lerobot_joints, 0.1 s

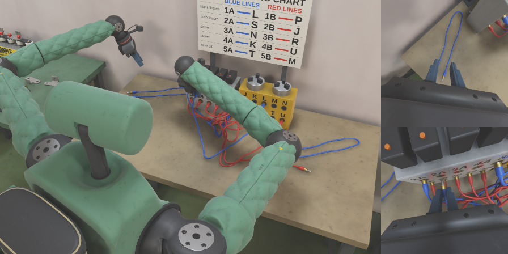R joints 78 -2 -78 83 51 -90 66, 804 320 120, 44 11 -89, 24 -97 0, 12. L joints 105 78 -103 92 104 -70 -29, 784 635 180, 32 -27 -91, -64 -76 0, 27. Torso joints 628. Base. Camera -256 -527 1076, 58 49 -65, 62 -78 -3
{"right_j1.pos": 78.4, "right_j2.pos": -1.5, "right_j3.pos": -77.6, "right_j4.pos": 83.4, "right_j5.pos": 51.1, "right_j6.pos": -90.0, "right_j7.pos": 66.0, "right_grip.pos": 11, "left_j1.pos": 105.4, "left_j2.pos": 78.3, "left_j3.pos": -102.7, "left_j4.pos": 92.1, "left_j5.pos": 104.4, "left_j6.pos": -69.6, "left_j7.pos": -28.5, "left_grip.pos": 25, "t1.pos": 627.8, "forward.pos": 0.0, "left.pos": 0.0, "turn_left.pos": 0.0}

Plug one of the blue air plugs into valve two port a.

{"right_j1.pos": 78.6, "right_j2.pos": -1.9, "right_j3.pos": -77.5, "right_j4.pos": 82.4, "right_j5.pos": 51.4, "right_j6.pos": -89.8, "right_j7.pos": 65.4, "right_grip.pos": 0, "left_j1.pos": 105.4, "left_j2.pos": 78.3, "left_j3.pos": -102.7, "left_j4.pos": 92.1, "left_j5.pos": 104.4, "left_j6.pos": -69.6, "left_j7.pos": -28.6, "left_grip.pos": 25, "t1.pos": 627.8, "forward.pos": 0.0, "left.pos": 0.0, "turn_left.pos": 0.0}
